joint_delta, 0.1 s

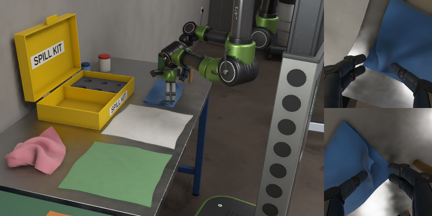R joints 7 -5 95 38 -77 107, 459 -200 35, 0 0 -100, -47 -88 0, 37, tips 0 -27 145, 12 27 147, -12 27 146. L joints -27 -11 100 23 -56 141, 394 22 32, 0 0 -100, 53 -85 0, 45, tips 0 31 145, 12 -30 147, -12 -30 146. Torso joints 750. Base. Camera -262 1413 713, 40 -81 -43, -89 -46 4

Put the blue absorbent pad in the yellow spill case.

R502497573491447548501t500500500i500500499m500500500 L499509535499453503502t500501500i500499500m500499500
